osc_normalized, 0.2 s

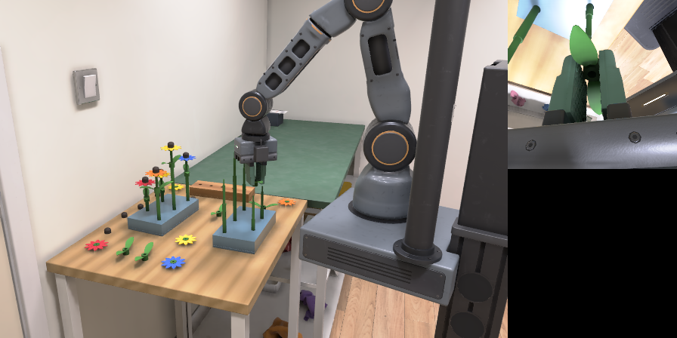R 359 95 180, 0 1 -100, -60 -80 0, 15. Base. Camera -198 960 544, 52 -80 -31, -84 -55 1

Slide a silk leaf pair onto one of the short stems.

[0.004, 0.005, -0.022, 0.005, -0.004, -0.007, 0.68, 0.000, 0.000, 0.000]
